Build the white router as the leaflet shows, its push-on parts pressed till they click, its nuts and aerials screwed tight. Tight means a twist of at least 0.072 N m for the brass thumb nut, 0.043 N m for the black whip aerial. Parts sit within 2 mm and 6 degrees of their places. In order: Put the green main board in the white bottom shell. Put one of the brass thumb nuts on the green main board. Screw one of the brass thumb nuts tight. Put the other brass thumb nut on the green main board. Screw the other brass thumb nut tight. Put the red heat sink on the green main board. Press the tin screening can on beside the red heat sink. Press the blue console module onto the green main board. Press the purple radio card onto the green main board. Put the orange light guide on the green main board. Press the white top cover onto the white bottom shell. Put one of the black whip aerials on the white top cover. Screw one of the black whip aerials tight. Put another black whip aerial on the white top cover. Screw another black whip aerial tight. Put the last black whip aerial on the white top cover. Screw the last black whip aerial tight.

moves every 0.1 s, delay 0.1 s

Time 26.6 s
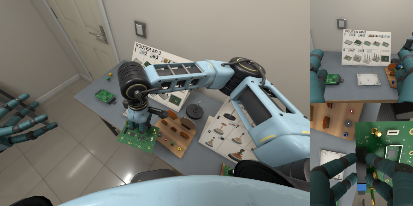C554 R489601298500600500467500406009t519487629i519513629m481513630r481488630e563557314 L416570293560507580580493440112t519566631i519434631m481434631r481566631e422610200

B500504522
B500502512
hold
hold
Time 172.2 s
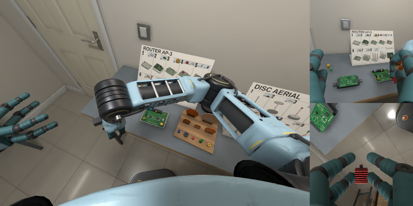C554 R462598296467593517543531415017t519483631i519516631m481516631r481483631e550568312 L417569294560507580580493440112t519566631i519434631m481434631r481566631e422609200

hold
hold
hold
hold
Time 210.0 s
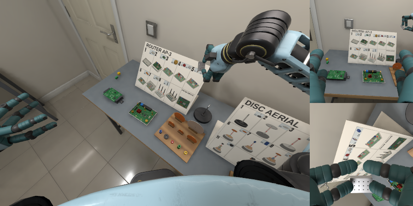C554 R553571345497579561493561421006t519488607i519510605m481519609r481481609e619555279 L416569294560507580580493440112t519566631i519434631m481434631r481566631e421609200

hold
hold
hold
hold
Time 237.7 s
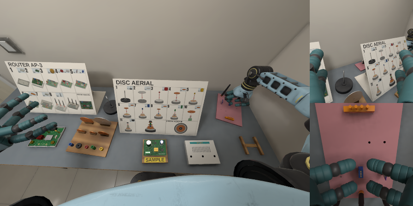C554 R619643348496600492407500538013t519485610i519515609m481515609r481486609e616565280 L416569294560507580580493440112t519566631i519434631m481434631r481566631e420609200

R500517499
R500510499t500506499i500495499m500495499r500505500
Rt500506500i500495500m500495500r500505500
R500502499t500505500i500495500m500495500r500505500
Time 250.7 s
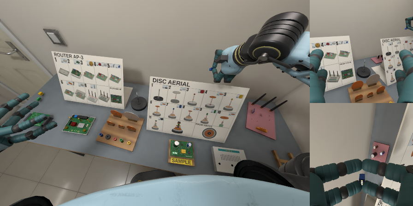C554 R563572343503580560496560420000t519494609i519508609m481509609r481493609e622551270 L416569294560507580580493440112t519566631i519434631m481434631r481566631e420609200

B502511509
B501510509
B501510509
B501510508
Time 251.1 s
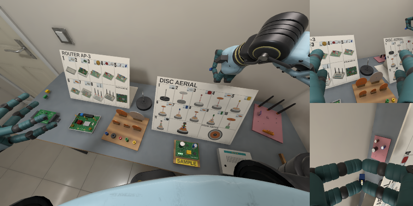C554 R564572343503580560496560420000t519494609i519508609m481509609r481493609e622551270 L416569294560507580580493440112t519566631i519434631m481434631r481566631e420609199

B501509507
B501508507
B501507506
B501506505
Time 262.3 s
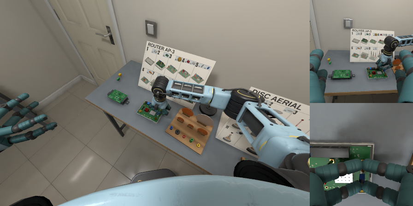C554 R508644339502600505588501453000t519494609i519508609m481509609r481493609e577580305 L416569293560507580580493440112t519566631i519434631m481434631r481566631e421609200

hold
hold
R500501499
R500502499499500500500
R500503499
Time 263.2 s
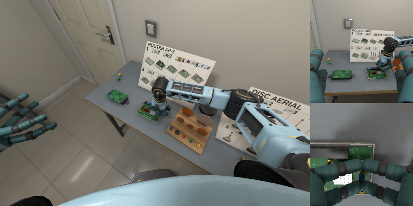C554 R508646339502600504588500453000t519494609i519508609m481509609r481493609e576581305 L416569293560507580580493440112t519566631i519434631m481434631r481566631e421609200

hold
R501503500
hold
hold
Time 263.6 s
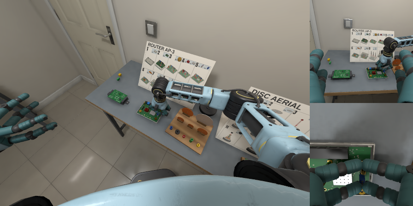C554 R508646339501600504588500453000t519494609i519508609m481509608r481493608e576581305 L416569294560507580580493440112t519566631i519434631m481434631r481566631e421609200

hold
hold
R501503500
R501505500
R501506500
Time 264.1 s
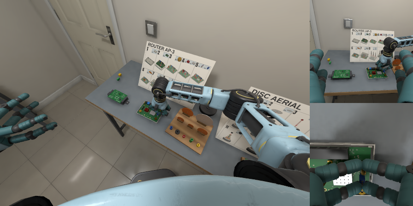C554 R508646339501600504588501453000t519494609i519508609m481509608r481493608e576581305 L416569294560507580580493440112t519566631i519434631m481434631r481566631e421609200

R501507499
R501507499
R501507499
R501508499
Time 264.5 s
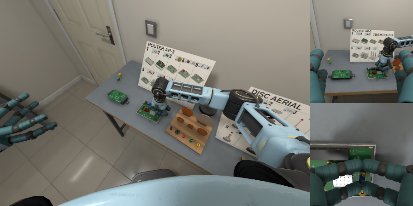C554 R508647340501600504588501453000t519494609i519508609m481509608r481493608e576582305 L416569294560507580580493440112t519566631i519434631m481434631r481566631e421610200

hold
R502505499501499500500
R502502499
R502499499
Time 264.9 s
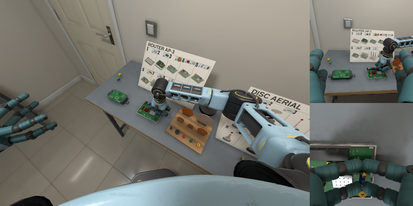C554 R508648340501600504588501453000t519494609i519508609m481509607r481493608e576582305 L416569294560507580580493440112t519566631i519434631m481434631r481566631e421610200

R502497500
R501496500
hold
R501497499
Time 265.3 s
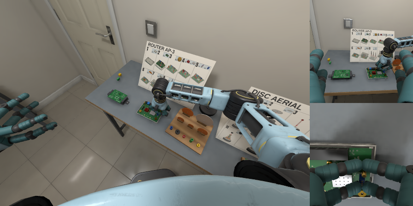C554 R508647339501600504589501454000t519494609i519508609m481509609r481493609e576581305 L416569294560507580580493440112t519566631i519434631m481434631r481566631e421609200

R501498499500501500500
hold
R501499499m500498499
Ri500498499
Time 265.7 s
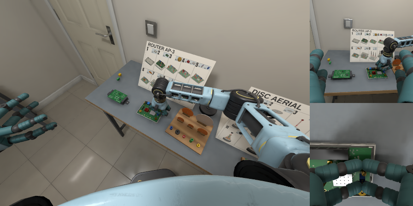C554 R508646339501600504588501453000t519494609i519508609m481507608r481494609e576581305 L416569293560507580580493440112t519566631i519434631m481434631r481566631e421609200

hold
R501500499
R501501499
Rt500499499i500500499m500500499r500499499
R501500499500499500500t500495500i500503500m500503500r500496500
Rt500493501i500505501m500505501r500493501
R501498499500500500500t500494501i500505501m500505501r500494501
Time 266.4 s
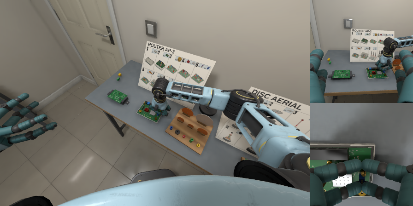C554 R508647339501600504588501453001t519492608i519509609m481509608r481492608e576581305 L416569293560507580580493440112t519566631i519434631m481434631r481566631e421609200

R502487500501500500500
R504472501503500500500i500502500
R512454504506498500500
R522441507509496500500
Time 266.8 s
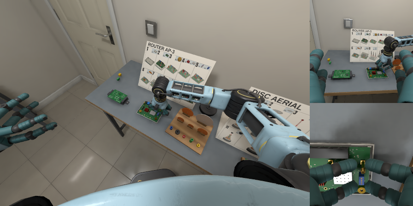C554 R509642339501600506589502454010t519487609i519513609m481513609r481487609e579579305 L416569293560507580580493440112t519566631i519434631m481434631r481566631e421609200

R534434511513494499500
R543433514515493499500
R548434516518492498500
R551435518519492497500
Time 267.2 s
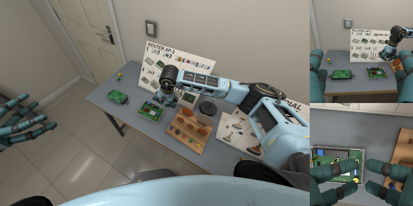C554 R519623343501598519591507460010t519487609i519513609m481513609r481487609e591570303 L416569293560507580580493440112t519566631i519434631m481434631r481566631e421609200

R552436518520491497500
R553436519521491496500
R553437519521491496500
R553437518520492495500
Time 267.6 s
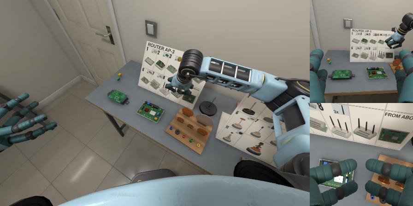C554 R534603350501592540595512471010t519487609i519513609m481513609r481487609e605561295 L416569293560507580580493440112t519566631i519434631m481434631r481566631e421609200

R552439518518493495500
R550441517516494496500
R544447516514495496500
R537455513511497497500
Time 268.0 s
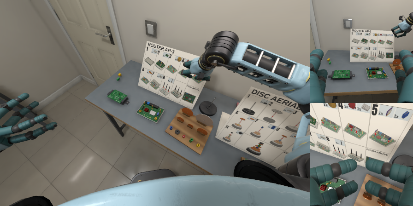C554 R550584356500582557597513481010t519487609i519513609m481513609r481487609e615554285 L416569294560507580580493440112t519566631i519434631m481434631r481566631e420609200

R528465510508498498500
R520475507
R512485504503499499500
hold
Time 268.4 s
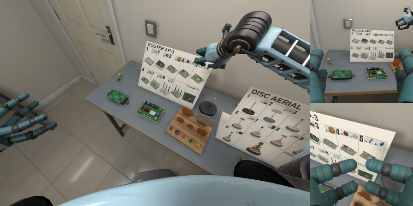C554 R559573360500577563598512484010t519487609i519513609m481513609r481487609e617552281 L416569294560507580580493440112t519566631i519434631m481434631r481566631e420609200

hold
hold
hold
hold
hold
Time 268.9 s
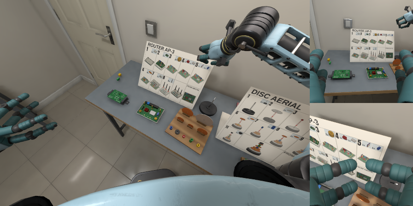C554 R560572360501577564598512485010t519487609i519513609m481513609r481487609e618552280 L416569294560507580580493440112t519566631i519434631m481434631r481566631e420609200

hold
hold
R499499498
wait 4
B500497497
B499490487
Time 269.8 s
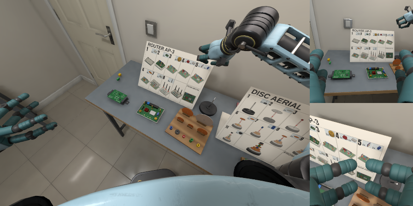C554 R560572360501577564598512485010t519487609i519513609m481513609r481487609e618552280 L416569294560507580580493440112t519566631i519434631m481434631r481566631e421609200

R502500499 B497479474
B494468460
B492458447
B491449437
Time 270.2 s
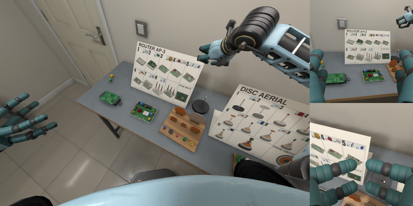C554 R561572360501577564598511485010t519487609i519513609m481513609r481487609e624552277 L417570293560507580580493440112t519566631i519434631m481434631r481566631e425609201

B490443429
B488440424
B487438422
B487438423
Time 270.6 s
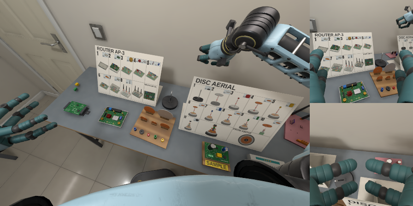C554 R560572359501577564598512485010t519487609i519513609m481513609r481487609e623552276 L416569293560507580580493440112t519566631i519434631m481434631r481566631e423609201

B488441426
B490446431
B492453440
B493461451
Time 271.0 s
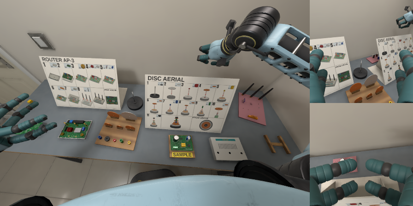C554 R560572360500577564598512485010t519487609i519513609m481513609r481487609e620552278 L416569293560507580580494440112t519566631i519434631m481434631r481566631e421609201

B495471464
B497483478
hold
hold
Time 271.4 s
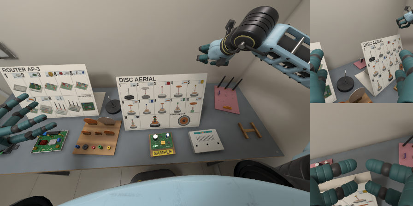C554 R559572360500577564598512485010t519487609i519513609m481513609r481487609e616552281 L415569293560507580580494440112t519566631i519434631m481434631r481566631e418609200

hold
hold
hold
hold
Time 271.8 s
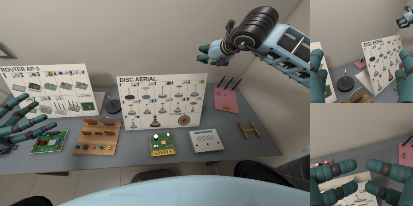C554 R560572360501577564598512485010t519487609i519513609m481513609r481487609e618552280 L416570294560507580580493440112t519566631i519434631m481434631r481566631e421609200

hold
hold
hold
Rt500497504i500503504m500503504r500497504
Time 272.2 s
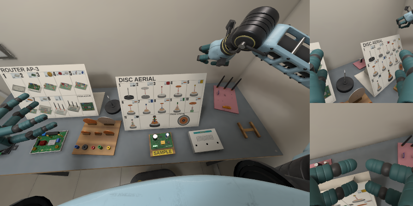C554 R560572360501577564598512485010t519487609i519513609m481513609r481487609e618552280 L416569294560507580580493440112t519566631i519434631m481434631r481566631e420609200

Rt500484516i500516516m500516516r500484516
Rt500466522i500536523m500536523r500464523
Rt500454516i500543518m500543518r500457518
Rt500465507i500537509m500537509r500463509
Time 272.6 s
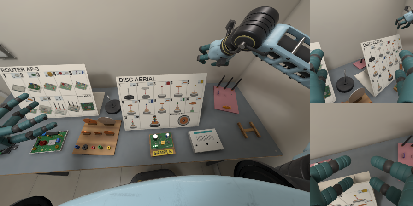C554 R560572360501577564598512485054t519464629i519534628m481533628r481466628e618552280 L416569294560507580580493440112t519566631i519434631m481434631r481566631e420609200

Ri500524501m500523501r500476501
Rt500492499i500513499m500513499r500487499
hold
Rt500500499i500500499m500500499r500500499
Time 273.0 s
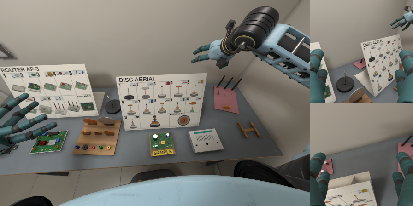C554 R560572360501577564598512485112t519436631i519565632m481564632r481435632e618552280 L416569294560507580580493440112t519566631i519434631m481434631r481566631e420609200

R509503502t500511500i500488500m500489500r500511500
R520507507499501500500t500512500
R537514514497501499500t500512500i500490500m500489500r500510500
R552520520495502499500t500511499i500491499m500490499r500509499
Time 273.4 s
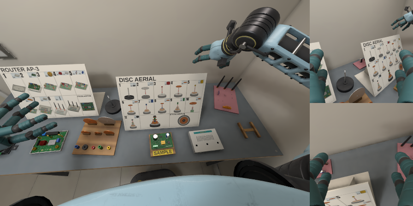C554 R563573361501577564598512484094t519445631i519556632m481556632r481444632e619552278 L416569294560507580580493440112t519566631i519434631m481434631r481566631e421609200

R564525524493503498500t500511500i500490499m500490499r500510499
R571527527493503498500t500512500i500490499m500489499r500510499
R573529528492504497500t500513500i500489500m500488500r500511500
R573531528492504497500t500512500i500488500m500487500r500512500
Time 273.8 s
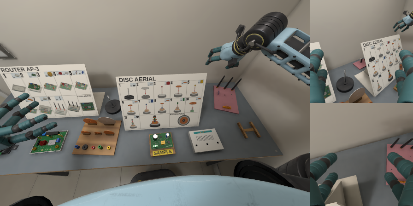C554 R582581369504581558598509481070t519459631i519545631m481544631r481454631e621553274 L416569294560507580580493440112t519566631i519434631m481434631r481566631e420609200

R569538526491504497500t500512500i500488500m500488500r500512500
R563546524492504497500t500512500i500488500m500488500r500512500
R552558519492504496500t500512500i500488500m500488500r500512500
R539568514493504496500t500512500i500488500m500488500r500512500
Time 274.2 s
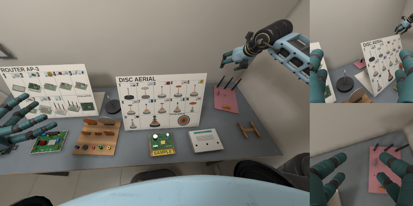C554 R603593377508587549597505477042t519474631i519532631m481530631r481468631e619555277 L416569294560507580580493440112t519566631i519434631m481434631r481566631e420609200

R525575508495503497500t500505500i500488500m500488500r500512500
R513577504497502498500t500505500i500488500m500490500r500512500
R505572500t500503500i500494500m500495500r500506500
R501563499i500495500m500496500r500506500e493514507
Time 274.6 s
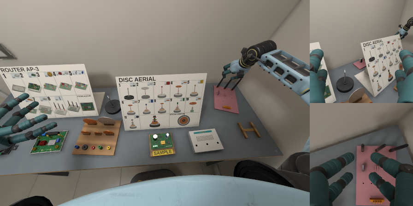C554 R612616380511589544596501474020t519483631i519519631m481518631r481481631e616561281 L416569293560507580580493440112t519566631i519434631m481434631r481566631e420609200

R500550498t500504499i500495498m500495498r500506498
R499537498t500501500i500498500m500498500r500502500
R498523498
Rm500501501
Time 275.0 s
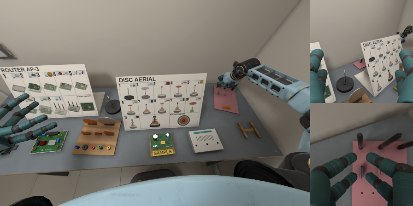C554 R612632380512589544596500473013t519486631i519515631m481514630r481486631e615564282 L416570293560507580580493440112t519566631i519434631m481434631r481566631e420609200

hold
R499501499
hold
hold
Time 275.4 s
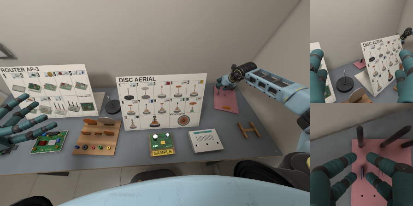C554 R612634380512589544596500474014t519485631i519515631m481515631r481485631e615565282 L416570293560507580580493440112t519566631i519434631m481434631r481566631e421609200

R500509500500501500500
R500519500500502500500
R500525500
R500524499
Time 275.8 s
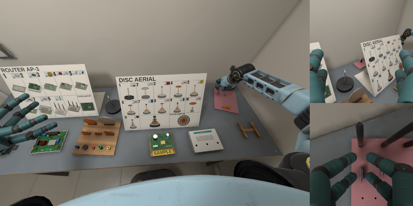C554 R612638380512589543596500472014t519485631i519515631m481515631r481485631e613567283 L416570294560507580580493440112t519566631i519434631m481434631r481566631e421609200

R500517499
Rt500505500i500495500m500495500r500505500
hold
Rt500505500i500494500m500495500r500506500
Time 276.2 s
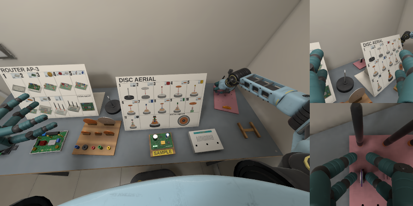C554 R612643380513589544596500472007t519489631i519512631m481512631r481487631e612568284 L416570293560507580580493440112t519566631i519434631m481434631r481566631e421609200

Rt500505500i500494500m500495500r500506500
Rt500505500i500494500m500495500r500506500
Rt500502499i500498499m500498499r500502499
Rt500502498i500495497m500494497r500506497
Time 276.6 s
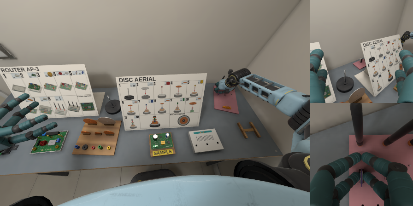C554 R612643380513589544596500472000t519493631i519507632m481510632r481491632e612568284 L416570294560507580580493440112t519566631i519434631m481434631r481566631e421609200

Rt500502498i500495497m500493496r500507496
Rm500493497
R499497499i500497499m500495498r500505498
R499494499t500501500
R500490499
